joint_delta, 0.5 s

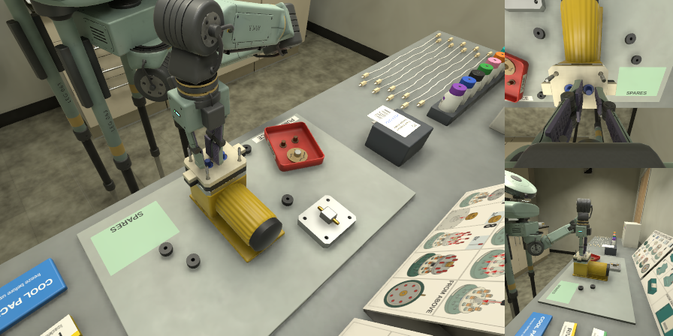R joints -31 113 61 105 58 109 109, 578 -189 164, 0 0 -100, -25 -97 0, 21. Torso joints 600. Base. Camera 879 -473 574, -38 56 -74, 81 58 2

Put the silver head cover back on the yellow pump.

R513541477397485557553518 T498 B500500500
